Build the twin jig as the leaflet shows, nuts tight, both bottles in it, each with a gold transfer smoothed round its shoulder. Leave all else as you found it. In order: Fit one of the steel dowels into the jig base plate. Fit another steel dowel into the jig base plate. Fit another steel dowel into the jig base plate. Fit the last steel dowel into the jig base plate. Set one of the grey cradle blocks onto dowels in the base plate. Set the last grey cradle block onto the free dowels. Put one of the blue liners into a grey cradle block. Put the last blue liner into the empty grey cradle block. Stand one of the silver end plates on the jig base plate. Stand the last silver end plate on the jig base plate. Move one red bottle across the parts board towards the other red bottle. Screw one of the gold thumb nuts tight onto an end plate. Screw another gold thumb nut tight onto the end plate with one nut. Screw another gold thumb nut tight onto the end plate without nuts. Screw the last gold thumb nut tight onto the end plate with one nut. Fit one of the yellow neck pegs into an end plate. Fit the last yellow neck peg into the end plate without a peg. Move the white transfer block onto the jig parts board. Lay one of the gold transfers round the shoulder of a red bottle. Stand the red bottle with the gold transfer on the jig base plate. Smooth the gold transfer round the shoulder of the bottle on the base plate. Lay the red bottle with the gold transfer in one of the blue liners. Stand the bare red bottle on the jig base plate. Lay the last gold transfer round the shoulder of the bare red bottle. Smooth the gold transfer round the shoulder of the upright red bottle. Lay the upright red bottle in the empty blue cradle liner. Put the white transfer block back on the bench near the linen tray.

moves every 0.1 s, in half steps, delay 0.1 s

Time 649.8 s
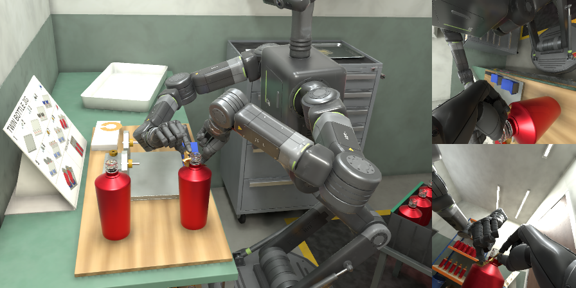C527 R489636500555525420508404475000t515539624i516552625m507544572r490541564l479540557e477637616 L499642499447585502468483407000t521456580i517452624m506457574r490460566l478462560e573614434

hold
Li500501500
Li500500501
Li500502499
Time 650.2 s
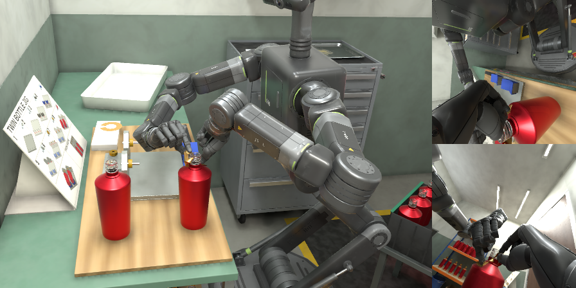C527 R489636500555525420508404475000t515539624i516552625m507544572r490541564l479540557e477637616 L499642499447585502468483407000t521456580i517452624m506457574r490460566l478462560e573614434

Li500501499
Li500499500
Li500499500
hold
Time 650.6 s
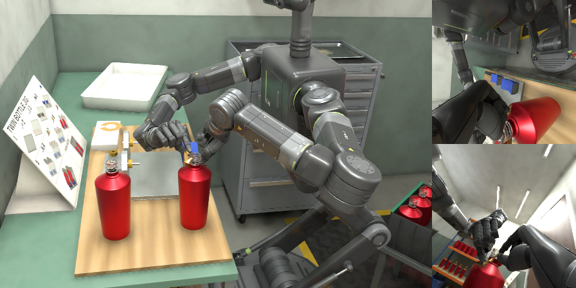C527 R489636500555525420508404475000t515539624i516552625m507544572r490541564l479540557e477637616 L499642499447585502468483407000t521456580i518455624m506457574r490460566l478462560e573614434

hold
Li500498500
hold
hold
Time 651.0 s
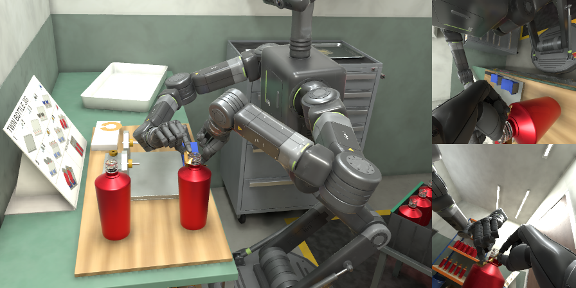C527 R489636500555525420508404475000t515539624i516552625m507544572r490541564l479540557e477637616 L499642499447585502468483407000t521456580i518455624m506457574r490460566l478462560e573614434

Li499497501
hold
Li499497501
Li499496501
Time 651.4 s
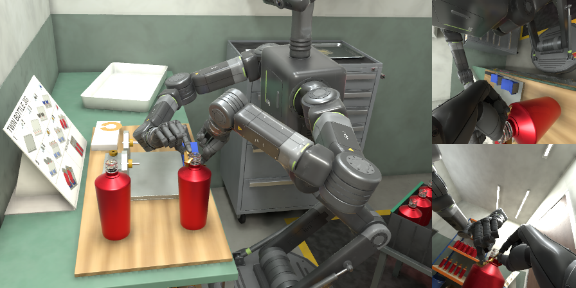C527 R489636500555525420508404475000t515539624i516552625m507544572r490541564l479540557e477637616 L499642499447585502468483407000t521456580i517454624m506457574r490460566l478462560e573614434

hold
hold
Li499496501
Li499495501
